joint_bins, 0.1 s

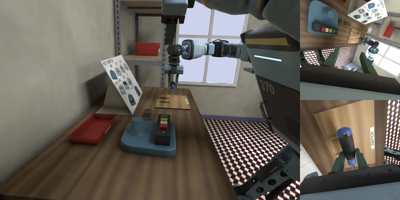R joints 116 78 -91 106 -90 89 118, 444 -450 105, -1 1 -100, -100 -1 1, 31. L joints 121 49 -60 98 124 -80 -117, 487 145 391, 6 -75 -66, 6 -66 75, 58. Torso joints 411. Base. Camera 487 644 364, 8 -95 -31, -100 -9 2

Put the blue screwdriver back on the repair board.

121 128 126 127 124 120 127 0 128 128 128 128 128 128 128 134 128 128 128 128
